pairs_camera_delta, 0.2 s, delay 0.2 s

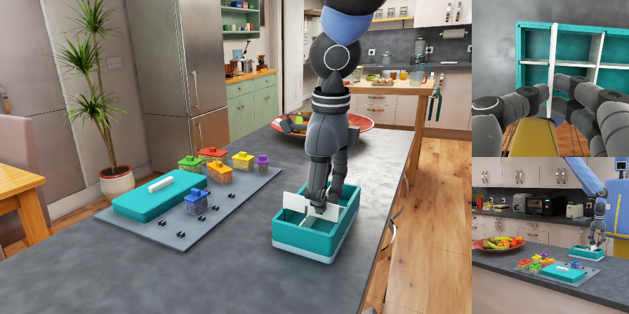R 163 83 583, 5 91 41, 53 -37 76, 0, tips 0 -11 175, 15 9 177, -15 9 177. Base. Camera 387, -6 -94 -34

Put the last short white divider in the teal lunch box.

position x=+0 y=+5 z=+1 rotation rx=-0.2 ry=+0.2 rz=-0.5 thumb thumb_x=+0 thumb_y=+22 thumb_z=-11 index index_x=+0 index_y=-17 index_z=-8 middle middle_x=+0 middle_y=-17 middle_z=-8 | base forward=+0 left=+0 turn_left=+0.0
